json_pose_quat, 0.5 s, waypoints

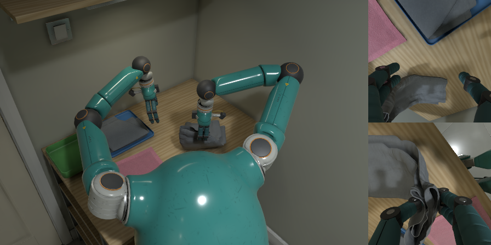R 357 -169 939, 0 -1 -100, -95 32 0, 0, tips 0 -10 146, 12 4 147, -12 4 147. L 553 -30 951, -7 -19 -98, 95 -33 0, 100, tips 0 59 146, 12 -58 147, -12 -58 147. Base. Camera -436 239 1820, 68 -28 -67, -35 -94 4
{"right": {"position": [0.357, -0.169, 0.939], "rotation": [0.003, 0.585, -0.811, 0.001], "gripper": 0.000, "thumb": [0.000, -0.010, 0.146], "index": [0.012, 0.004, 0.147], "middle": [-0.012, 0.004, 0.147]}, "left": {"position": [0.553, -0.030, 0.951], "rotation": [0.059, 0.810, 0.578, -0.084], "gripper": 0.100, "thumb": [0.000, 0.059, 0.146], "index": [0.012, -0.058, 0.147], "middle": [-0.012, -0.058, 0.147]}, "base": [0.000, 0.000, 0.000]}

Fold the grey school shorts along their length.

{"right": {"position": [0.344, -0.165, 0.931], "rotation": [0.003, 0.585, -0.811, 0.000], "thumb": [0.000, 0.016, 0.131], "index": [0.012, -0.016, 0.136], "middle": [-0.012, -0.016, 0.136]}, "left": {"position": [0.553, -0.030, 0.950], "gripper": 0.101, "index": [0.012, -0.059, 0.146], "middle": [-0.012, -0.059, 0.147]}}
